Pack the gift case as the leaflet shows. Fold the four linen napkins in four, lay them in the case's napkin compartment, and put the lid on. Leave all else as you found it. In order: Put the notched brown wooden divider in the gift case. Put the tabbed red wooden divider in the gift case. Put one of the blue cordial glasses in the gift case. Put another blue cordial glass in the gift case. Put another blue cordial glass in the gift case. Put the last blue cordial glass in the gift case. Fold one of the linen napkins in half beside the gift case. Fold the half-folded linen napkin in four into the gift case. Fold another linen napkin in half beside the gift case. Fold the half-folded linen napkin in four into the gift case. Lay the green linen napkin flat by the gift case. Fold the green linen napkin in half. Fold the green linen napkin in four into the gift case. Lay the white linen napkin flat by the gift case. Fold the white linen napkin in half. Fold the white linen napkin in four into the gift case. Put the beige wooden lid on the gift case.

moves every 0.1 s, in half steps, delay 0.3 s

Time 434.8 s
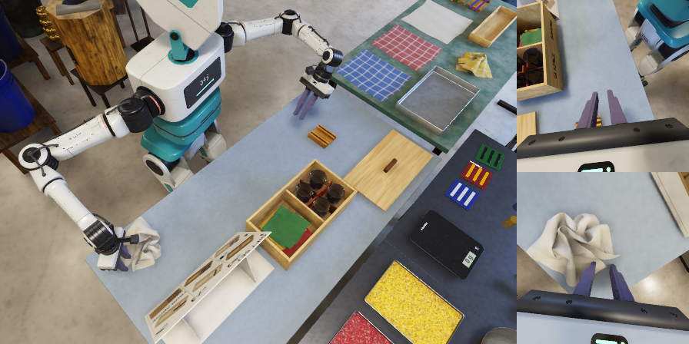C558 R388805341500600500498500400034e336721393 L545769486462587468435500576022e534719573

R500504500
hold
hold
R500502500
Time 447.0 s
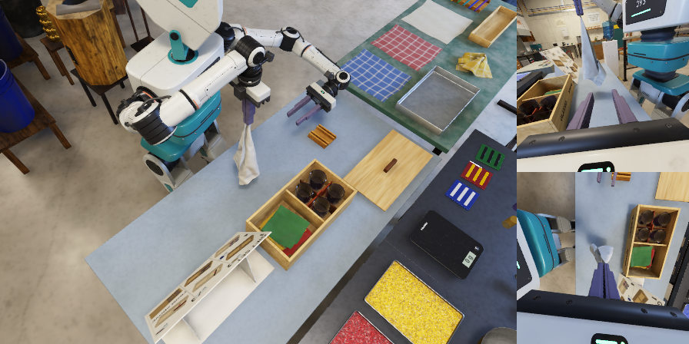C558 R496711431500600499568500426001e440664388 L537762476423524441440500580044e535735565

R520492522500496500500 L498498496496500502500
R509496511 L498498498498500502500
R502500504
L500500500
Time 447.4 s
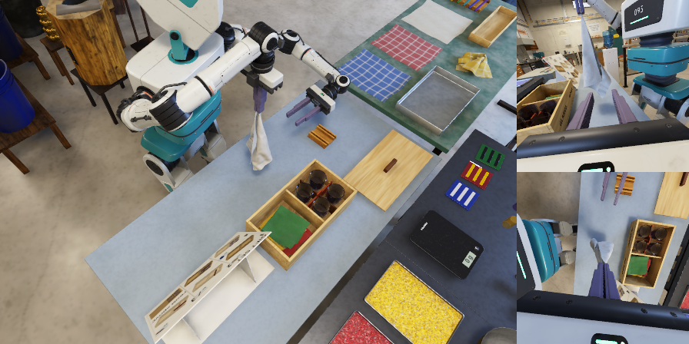C558 R503708439500600500571500430001e447663396 L536762475421518441440501580044e535737564

hold
hold
hold
hold
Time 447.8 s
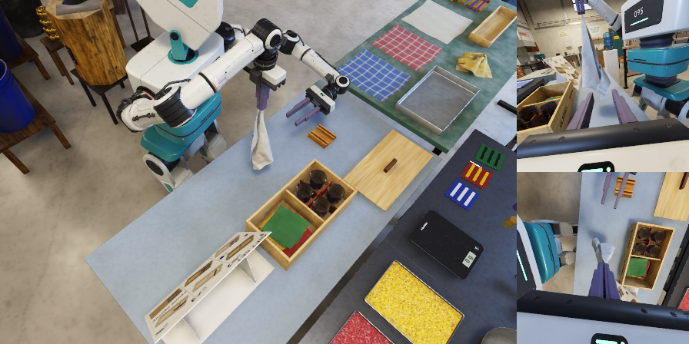C558 R504708440499600500572500430001e447663396 L536762475421517441440500580044e534737564

hold
hold
hold
hold
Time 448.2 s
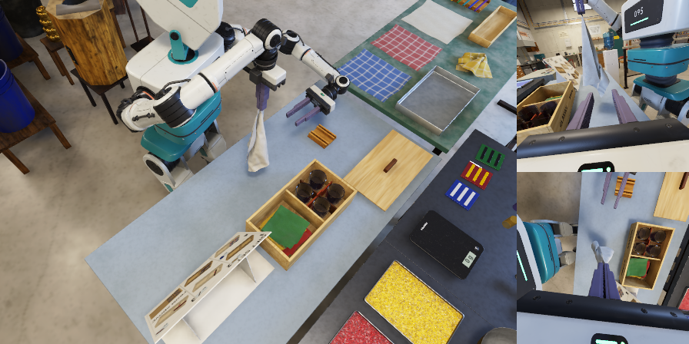C558 R504708440500600500572500430001e447663396 L536762475421517441440500580044e534737564

hold
hold
hold
hold
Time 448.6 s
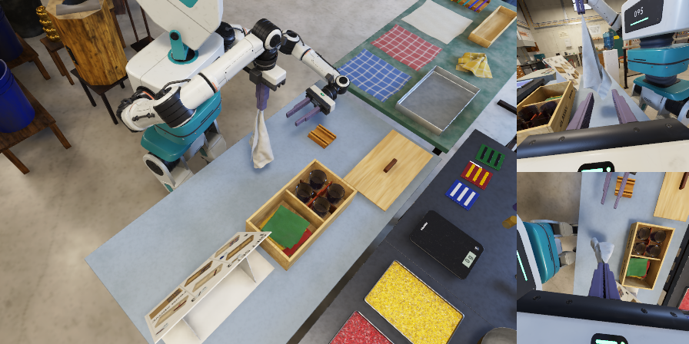C558 R504708440500600500572500430001e447663396 L536762475421517441440500580044e534737564

hold
hold
hold
hold
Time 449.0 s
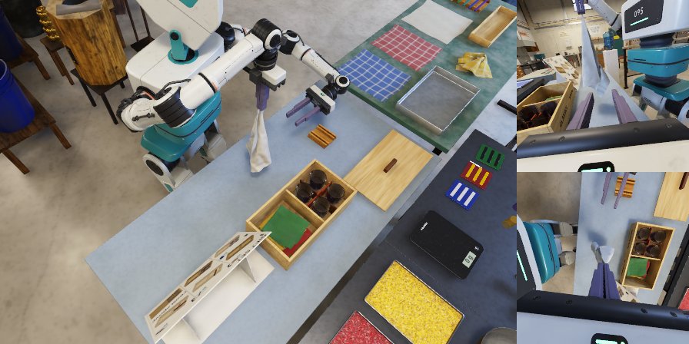C558 R504708440500600500572500430001e447663396 L536762475421517441440500580044e534737564

hold
hold
hold
hold
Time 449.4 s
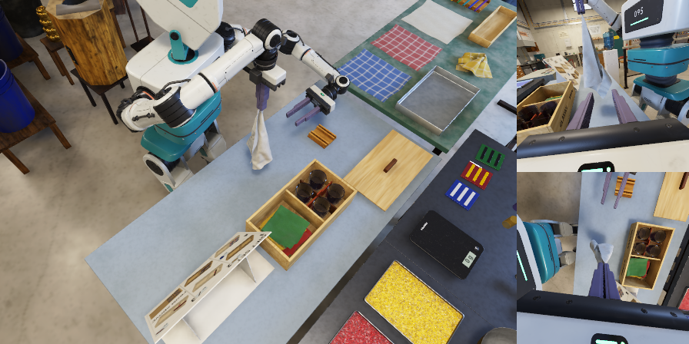C558 R504708440500600500572500430001e447663396 L536762475421517441440500580044e534737564

hold
hold
hold
hold
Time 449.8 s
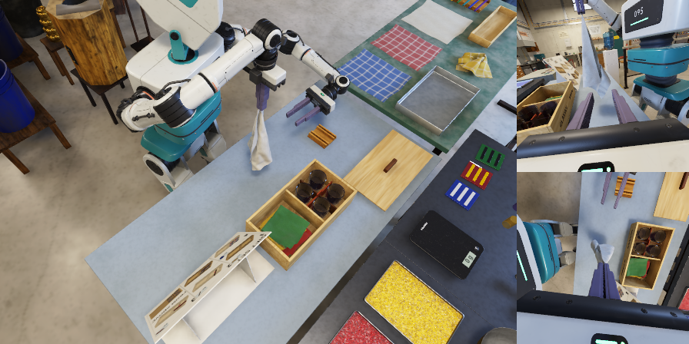C558 R504708440500600500572500430001e447663396 L536762475421517441440500580044e534737564

hold
hold
hold
hold
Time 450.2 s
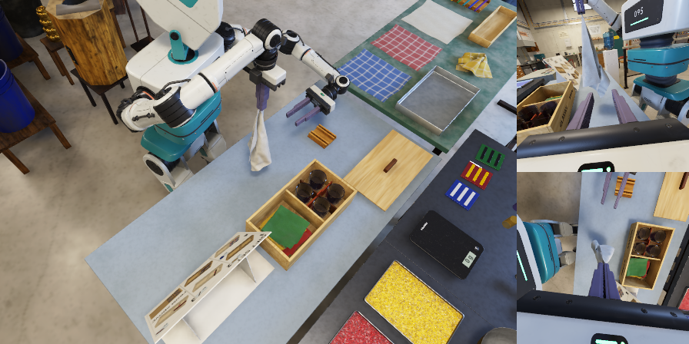C558 R504708440500600500572500430001e447663396 L536762475421517441440500580044e534737564

hold
hold
hold
hold
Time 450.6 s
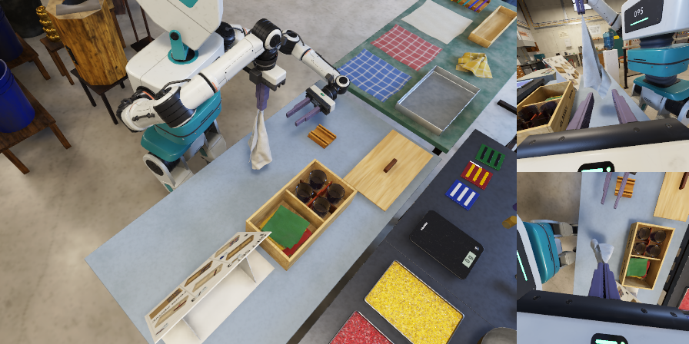C558 R504708440500600500572500430001e447663396 L536762475421517441440500580044e534737564

hold
hold
R500500500500504500500
R500498500500508500500 L498500500500498500500
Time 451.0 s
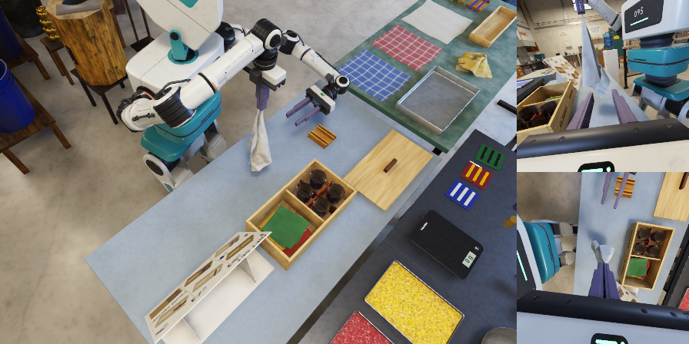C558 R504708440500600500572500430001e447663396 L536762475421517441440500580044e534737564

R500498500500512500500 Le495508507
R500500500500514500500 L498502500500498500500
R502500498500518500500 L496502500500496500500
R502500498500520500500
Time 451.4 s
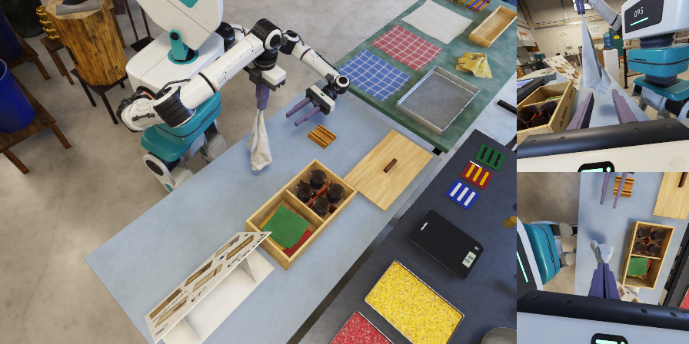C558 R504708440500600500569500427001e447663396 L536762475422517440440500580044e534738565

R500500500500520500500 L498500502500496500500
R500500500500520500500 L498500500500496500500
R500500500500520498500 L496500500500496500500e493506511
R500500500500520498500 L496500500500496500500e493510509
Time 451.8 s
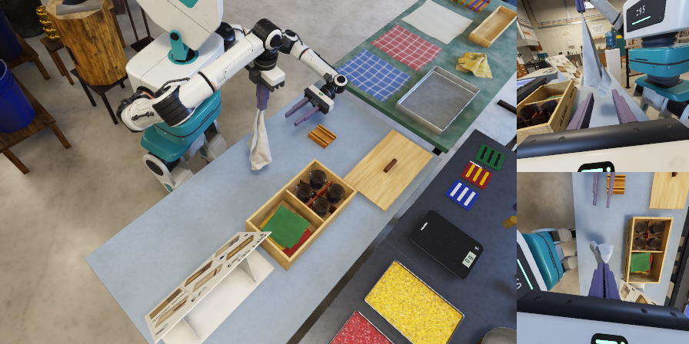C558 R504708439500600500558500419001e446662397 L535762475423517439438500578044e533738567

R500500498500520500500 L496502500500496500500e491508511
R500500498500522500500 L498502502500496500500e493508509
R500500500500522500500 L498500502
R500500500500520500500 L496500500500496500500
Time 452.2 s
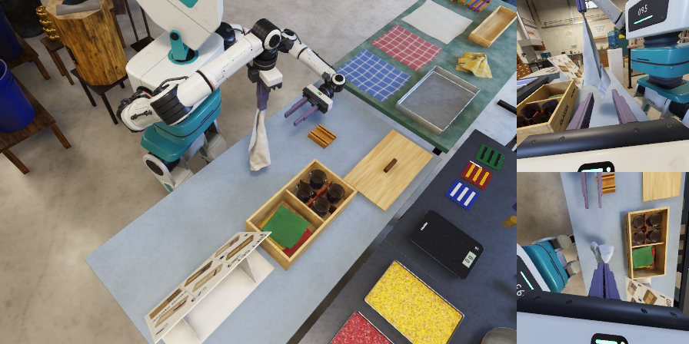C558 R504708439500600500545500411001e445661397 L535762475425517436435500576044e531739569

R500500500500520500500
R500498500500520500500 L496500500500496500500
R502498500500520500500 L496502500500496500500
R502500500500520500500 L498502502500496500500
